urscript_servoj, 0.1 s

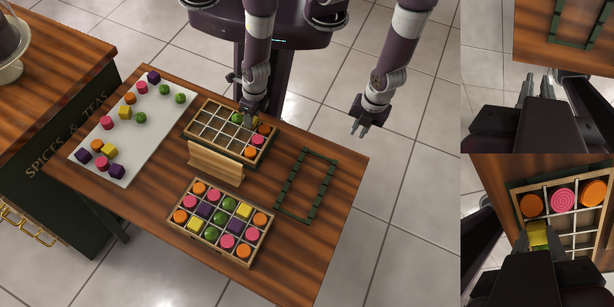R joints -45 44 28 108 0 1 -30, 281 31 57, 0 0 -100, 96 -26 0, 36. L joints 36 17 51 104 1 8 -51, 292 354 112, 1 0 -100, -26 -97 0, 16. Torso joints 776. Base. Camera 952 122 939, -51 -12 -85, -24 97 0
servoj([-0.7820, 0.7682, 0.4822, 1.8771, 0.0048, 0.0163, -0.5277]) # right
rq_move(158) # right
servoj([0.6211, 0.3003, 0.8830, 1.8101, 0.0175, 0.1406, -0.8985]) # left
rq_move(211) # left
set_torso([0.776])
set_base([0.000, 0.000, 0.0000])

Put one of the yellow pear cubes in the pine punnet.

servoj([-0.7810, 0.8001, 0.4910, 1.8534, 0.0028, -0.0019, -0.5269]) # right
rq_move(166) # right
set_base([0.000, 0.000, -0.0001])
